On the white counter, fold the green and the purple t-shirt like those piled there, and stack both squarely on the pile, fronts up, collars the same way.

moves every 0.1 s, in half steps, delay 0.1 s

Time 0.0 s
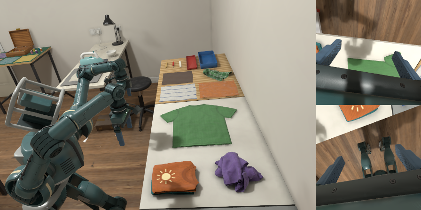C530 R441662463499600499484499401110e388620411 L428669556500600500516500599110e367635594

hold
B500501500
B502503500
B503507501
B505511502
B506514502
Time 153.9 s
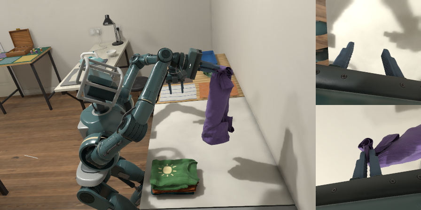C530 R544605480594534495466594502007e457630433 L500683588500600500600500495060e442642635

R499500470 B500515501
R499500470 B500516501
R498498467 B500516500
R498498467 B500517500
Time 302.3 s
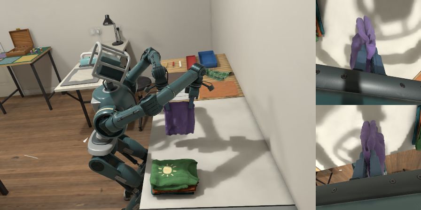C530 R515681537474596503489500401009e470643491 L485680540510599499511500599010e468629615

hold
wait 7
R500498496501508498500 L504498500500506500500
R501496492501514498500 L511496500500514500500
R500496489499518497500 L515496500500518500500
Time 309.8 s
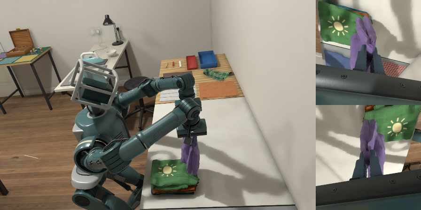C530 R510670448500596526400500501008e443639405 L510670478500599490600500500009e467644539

hold
hold
hold
hold
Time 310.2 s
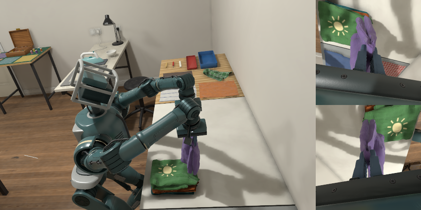C530 R510670448500596526400500501008e443639405 L510670478500599490600500500009e467644539

hold
hold
hold
R507500499501500498500 L509500499501500498500
R516502498500500496500 L516500498500500496500
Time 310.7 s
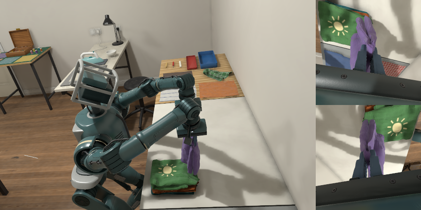C530 R510670448500596526400500501008e443639405 L510670478500599490600500500009e467644538

R525502497499502493500 L523502496501500492500
R529502498499502491500 L527504498500500489500
R529502497500502489500 L527504496499500491500
R527504496500502489500 L525502497499500491500
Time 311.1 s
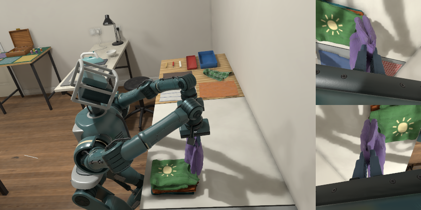C530 R515671448506596526400505501008e445639406 L515670478506599490600494500009e465645534

R523506496 L514502497
R518504498500500496500 L504500500501500498500
R509502499
hold
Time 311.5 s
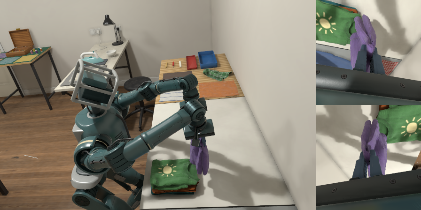C530 R520672447510596526401510501008e446640407 L518671477509599490600491500009e465646532

hold
hold
hold
hold
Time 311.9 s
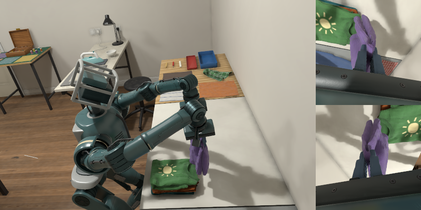C530 R520672447510596526401510501008e446640407 L518671477509599490600491500009e465646532

hold
hold
hold
hold
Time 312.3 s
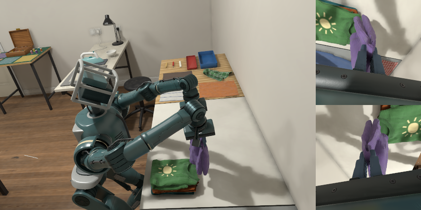C530 R520672447510596526401510501008e446640407 L518671477509599490600491500009e465646532

hold
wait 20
R503506499501500496500 L504504500500500496500
R504510500500502494500 L509512499501500492500
R504514500499502491500 L513518501500500489500
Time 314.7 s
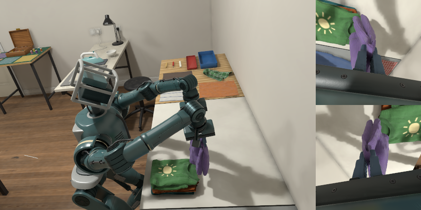C530 R520673447512596526401512501008e446640406 L519672477512599490599488500009e466646535

R504516500500502489500 L511520500500500489500
R503518499501502492500 L509520499499500491500
R501516498500502494500 L505518498499500493500
R494514500501500498500 L496514499499500497500
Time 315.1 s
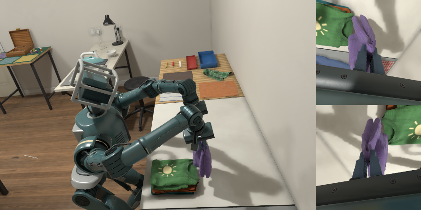C530 R521677447518595526402518503008e444642403 L520676477518598490598482501009e469646541

R485510500501500503500 L484510502500500504500
R471508502500500506500 L470508501501500509500
R461508502499498508500e483496489 L461508502501500509500e504492523
R454508503500498511500 L454508501501502509500
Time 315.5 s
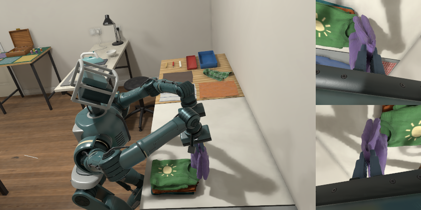C530 R515679447515595526401515502008e441642400 L515678477514598490599486501009e471646545

R452510500501500509500 L452510502499502508500
R452516500500500506500 L452516502499500508500
R452522502500500504500 L452522502
R452526502 L451526500
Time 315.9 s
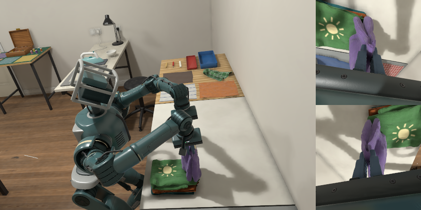C530 R505682448510596526400510501008e436644396 L505681478510599489600490501009e472646551

R452528502499500502500 L450530502501502503500e505500526
R452530502 L452532502e504500523
R454532501 L454532503e504502521
R456534502 L456534502500500500500e505504519
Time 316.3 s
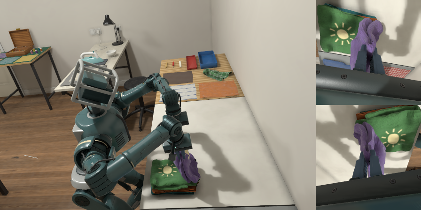C530 R495688448509596526400509501008e430648390 L495688478509599490600491500009e474646556

R458536503501500498500 L456536502e504504517
R458536503 L458536503
R461536502e471520480 L459536501501500498500
R461540502501502498500e471522482 L459540501
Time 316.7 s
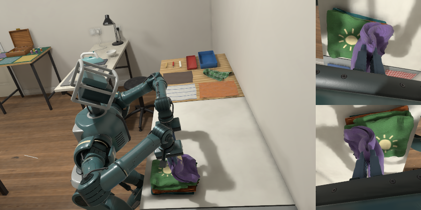C530 R486696449510596526401510501008e424653385 L486696479510599490599490501009e475647559

R461544502 L459542501499500497500
R459546501499500497500 L460544503499500497500
R461544500500500496500 L462544502
R470538501 L467538502501502498500
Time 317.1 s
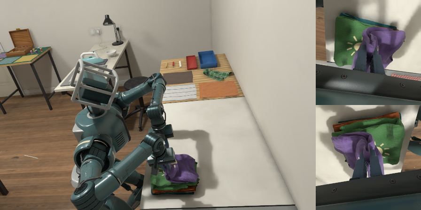C530 R477706449513596526401513501008e417660381 L477705479512599489599488501009e475648560

R476530501 L474528500
R487516501 L487516501501500498500
hold
R500500500
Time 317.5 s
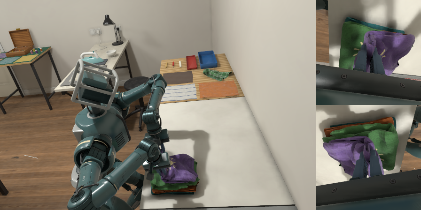C530 R474710449513596526401513501008e415663380 L474709479514599490599486501009e476649559

hold
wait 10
R500500500501502498500
hold
hold
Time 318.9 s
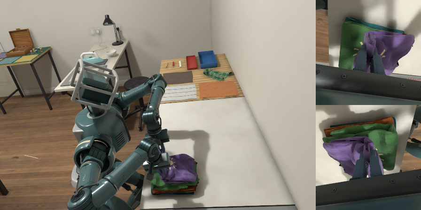C530 R474710449514595526401514502008e415664380 L474709479514599490599486501009e476649559

hold
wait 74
R491508501 L491508501
R482518502 L482516502499502497500
R478524500499502497500 L478522502
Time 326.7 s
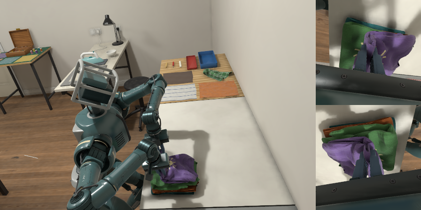C530 R472711449514595526401514502008e414665379 L472710479514598489599486501009e476649559

R478524502 L480524503501502498500e498496495
R482520502501502498500 L484522502501502498500
R487516501501502498500 L487518501
R490514503501502498500 L488514502501500498500
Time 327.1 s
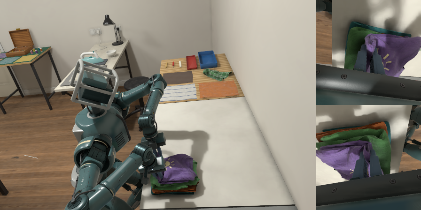C530 R468716450516595526401516503008e411669378 L469715480516598489599484500009e476649558

R490514503499502497500 L490514503501500498500
R491512501 L491512501501502498500
R494510500 L494508500
L497504501
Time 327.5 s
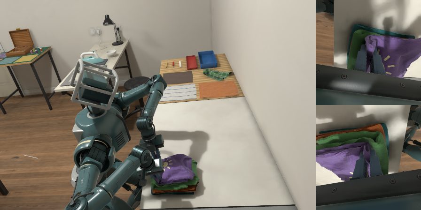C530 R467718450517595526402517504008e409671378 L467717480517598489599483499009e476649557

hold
hold
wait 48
R499500497 L501500498
R499500497501502498500 L501500496500502500500
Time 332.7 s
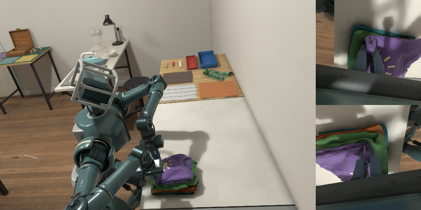C530 R467718450517595526402517504008e409671378 L467717480517598489599483499009e476649557

R500498496501504498500 L502500494500504500500
R498498495500504500500 L502500494500504500500
R499498493500504500500 L503498493500504500500
R499500493500506500500 L503498493500504500500
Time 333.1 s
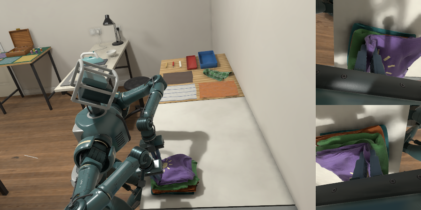C530 R466718449518595525402517506008e408673377 L467717479517598489598483497009e476650557

R499498493 L503498493500506500500
R499498493500504500500 L502500494
R500498496500504500500 L502500494500504500500
R500500496
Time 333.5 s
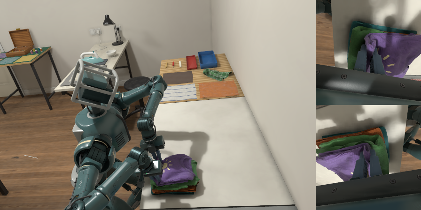C530 R466718448519595525402517509008e407674377 L468717478516598489598483494009e476650556

L501500498
hold
hold
L500500500
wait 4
R500500500500502500500
hold
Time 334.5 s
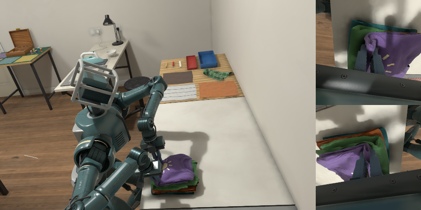C530 R466718447519595525402517510008e406674377 L468717477516598489598483494009e476650556

hold
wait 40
R501500503500498500500 L499500502500498500500
R500500504500496500500 L498500506
R502502505500496500500 L497502507500496500500
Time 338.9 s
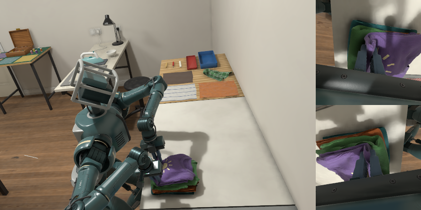C530 R466718448519595525402517508008e407674377 L468717478516598489598483495009e476650556

R502502505500496500510 L496502505500496500510
L495502502
R497500501501498503508 L495500502499500502503
R496498500500500504500 L493500501
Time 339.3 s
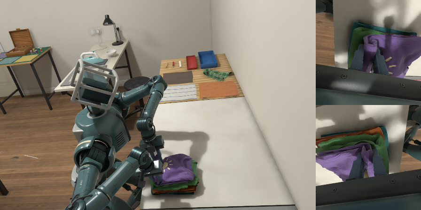C530 R466718448518595526402517506020e408673377 L467717478516598489599483496020e476650557

R494498500500500506510 L493500501500500504510
R493500501500500506500 L492500499501500507500
R491500501501498509512 L492498499501500509512
R489500500501498509500 L491498501501500509500
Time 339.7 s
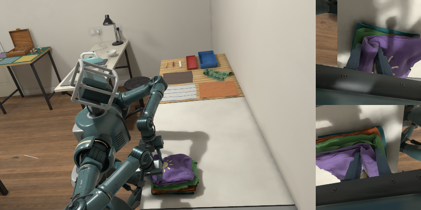C530 R464718449512596526401511506039e409672378 L465717478512599489599488496038e476651557

R489500500501498509512 L491500501500500511512
R487500501501500509500 L489500500500500511500
R487500499500500511511 L489500500500500511511
R487500501500498511500 L489500500500500511500
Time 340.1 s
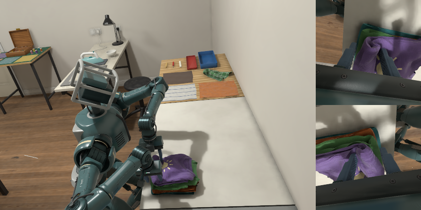C530 R462718449506596526400504505059e409671378 L463717479504599489600496496059e477653557

R487500501500498511500 L487500499500502511500
R485498500500498511500 L485498500500502511500
R483498500499498513500 L482496502501500513500
R480496501500498515500 L480496501500500515500
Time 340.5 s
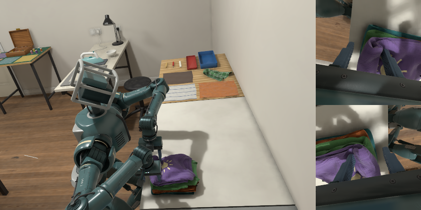C530 R459717449497596526400496504060e411670378 L460716479495599490600504496060e478656558

R478494500500498515500 L480494501500500515500
R482492502502498512500 L483492500499500513500e502504501
R488490502501498509500 L487490501501500509500e499496502
R496484500 L494484500
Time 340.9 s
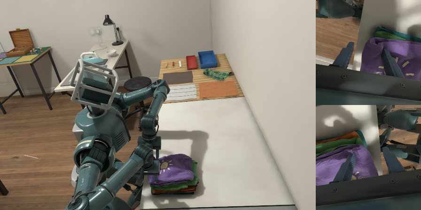C530 R455716449488596527401487502060e412669378 L456715479486599490599513496060e479657558

R500474500 L500472500
R504460501501500498500 L504460500499500497500
R506450502 L508450501
R506446500499502497500 L508446501500500496500
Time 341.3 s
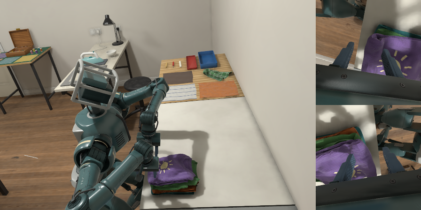C530 R456708449488596527401487502060e412666379 L457707479487599490599513496060e477653559

R508448501500502496500 L508448501
R506454500 L506456502
R504466500 L506466502501500498500
R504482501 L504480500
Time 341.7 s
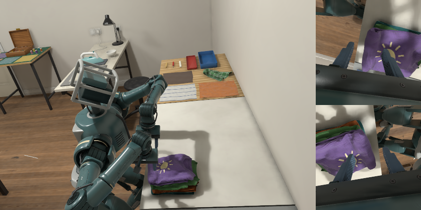C530 R457698449491596527401489503060e413663380 L458697479489599490599511496060e476649559

R502494501
hold
hold
R509506499499500497508 L507506499501500498508e498496499
R518512498500500496516 L519512497500500496516e499498497
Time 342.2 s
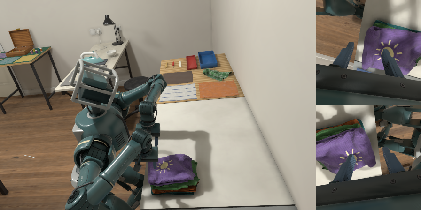C530 R457697449491596527401490503060e414662380 L459696479489599490599510495060e476649559

R529518497500500494500 L528518494500498494500e501502498
R534520496500500494514 L533520494500498494514
R538522496499500493500 L535522493499498493500
R540524497499500491508 L537524493499498493508
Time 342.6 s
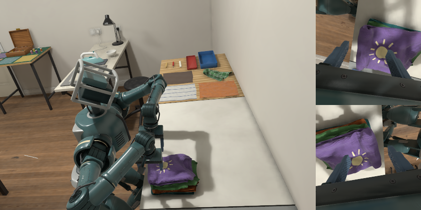C530 R464701448495596527400494503085e416662380 L465700478494599490600506496084e476650558

R538526498499500491500e509494504 L537526493499498491500
R532526495500498494508 L531526493500500494509
R523524496500500496500 L521526496500500496500
R516524498 L516526498
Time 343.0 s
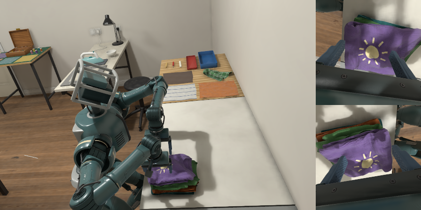C530 R471707448499596526400499502100e418662381 L472706477498599490600501497100e477653557

R508524501499500497500 L509524499
R502526501 L504526500501500498500
R500528500 L500528500
R500528500 L498528499
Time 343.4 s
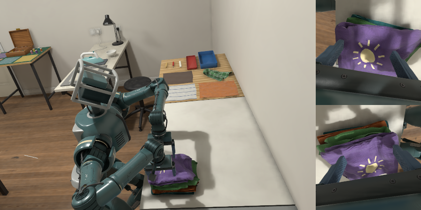C530 R472712448501597526400500502100e418664381 L473711476500599490600500497100e478655557

R500526500 L500526500e502506501
R500524500 L499524502
R500520500 L498520499
R500516500 L500516500
